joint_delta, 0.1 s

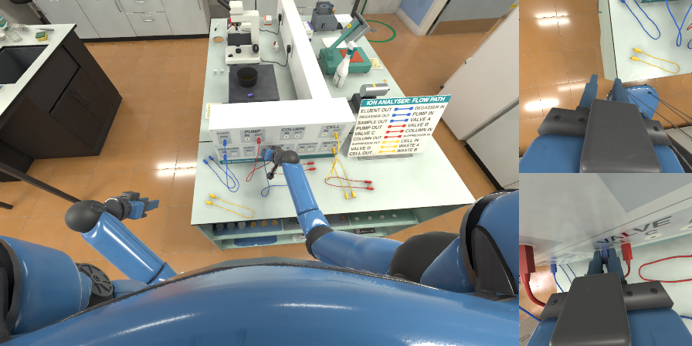R joints -9 12 80 19 -49 12, 647 -75 897, 64 34 -69, 0 -90 -44, 14. L joints 43 -9 135 27 -109 -47, 378 359 1027, 47 -14 -87, -29 -96 0, 30. Torso joints 761. Base. Camera 98 -5 1670, 50 -4 -87, -8 -100 0

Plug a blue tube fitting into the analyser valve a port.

R499499501496505503513 L501500500500500500500
